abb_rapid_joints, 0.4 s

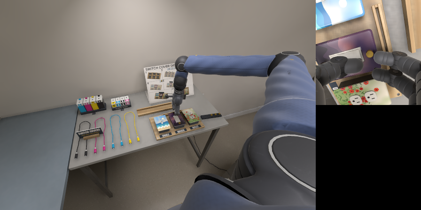R joints 79 72 -90 111 -80 -8 163, 625 -514 946, 2 0 -100, 82 -57 1, 14, tips 0 -19 158, 15 18 160, -15 17 160. Torso joints 817. Base. Head -32 43. Camera 126 -54 1638, 62 -38 -69, -53 -85 0
MoveAbsJ [78.6,71.9,-90.3,110.7,-80.0,-7.9,163.0], vmax, fine, tool0;
g_MoveTo 14.2;
Set_thumb [0.0,-19.4,158.5];
Set_index [15.2,17.5,160.0];
Set_middle [-15.2,17.1,159.9];
Set_torso [817.2];
Set_base [0.0,0.0,0.0];
Set_head [-31.9,43.0];

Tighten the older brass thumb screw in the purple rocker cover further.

MoveAbsJ [81.8,74.7,-93.3,117.8,-78.9,-11.5,138.9], vmax, fine, tool0;
g_MoveTo 15.1;
Set_thumb [0.0,-19.2,158.5];
Set_index [15.2,18.0,160.1];
Set_middle [-15.2,17.9,160.2];
